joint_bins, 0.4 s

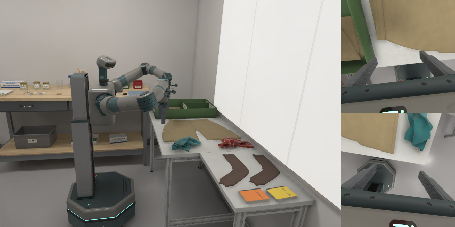R joints 115 54 -94 125 112 -96 71, 462 -263 980, 0 0 -100, 0 -100 0, 128. L joints 117 33 -107 106 111 -83 68, 570 150 947, 0 0 -100, 0 -100 0, 128. Torso joints 563. Base. Camera 181 -1808 1536, 21 93 -31, 98 -21 4

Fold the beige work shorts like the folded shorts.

128 129 128 129 128 128 128 255 128 128 128 129 128 128 129 255 128 155 174 128
